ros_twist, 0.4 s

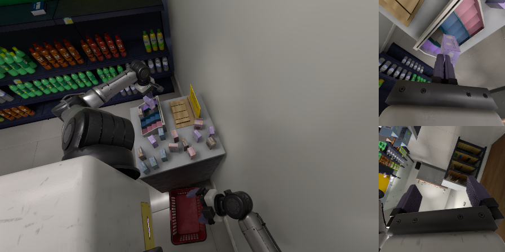R 210 72 241, -71 19 -68, 18 -88 -44, 94. L 109 687 239, 1 0 -100, -81 -59 0, 1. Base. Head 74 60. Camera 178 64 895, 13 48 -87, 96 -27 0

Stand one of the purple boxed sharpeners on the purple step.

right_twist: {linear: {x: 0.000, y: 0.000, z: 0.000}, angular: {x: 0.00, y: 0.00, z: 0.00}}
right_gripper: {position: 0.094}
left_twist: {linear: {x: -0.093, y: 0.091, z: -0.009}, angular: {x: -0.01, y: 0.01, z: -0.73}}
left_gripper: {position: 0.001}
cmd_vel: {linear: {x: 0.000, y: 0.000}, angular: {z: 0.000}}
head: {pan: 0.00, tilt: 0.00}
